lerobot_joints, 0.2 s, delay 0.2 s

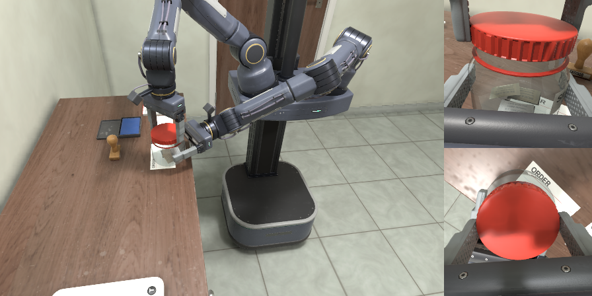R joints 79 29 59 91 -47 70 -146, 384 -506 123, 1 0 -100, -69 -72 -1, 89. L joints -41 103 39 57 -14 -36 136, 383 -505 64, 41 -91 -9, -91 -42 0, 95. Torso joints 523. Camera 1092 -479 630, -76 15 -63, 16 99 3
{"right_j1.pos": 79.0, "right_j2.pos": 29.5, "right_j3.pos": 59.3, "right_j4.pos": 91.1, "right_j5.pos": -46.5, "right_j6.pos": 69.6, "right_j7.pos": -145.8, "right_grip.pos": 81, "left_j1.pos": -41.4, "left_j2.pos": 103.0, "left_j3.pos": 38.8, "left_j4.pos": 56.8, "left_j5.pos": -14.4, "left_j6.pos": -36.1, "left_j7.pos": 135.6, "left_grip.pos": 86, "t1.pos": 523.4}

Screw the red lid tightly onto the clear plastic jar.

{"right_j1.pos": 79.1, "right_j2.pos": 30.6, "right_j3.pos": 59.7, "right_j4.pos": 91.2, "right_j5.pos": -47.6, "right_j6.pos": 69.6, "right_j7.pos": -150.8, "right_grip.pos": 72, "left_j1.pos": -41.4, "left_j2.pos": 103.0, "left_j3.pos": 38.8, "left_j4.pos": 56.8, "left_j5.pos": -14.4, "left_j6.pos": -36.2, "left_j7.pos": 135.6, "left_grip.pos": 78, "t1.pos": 523.4}
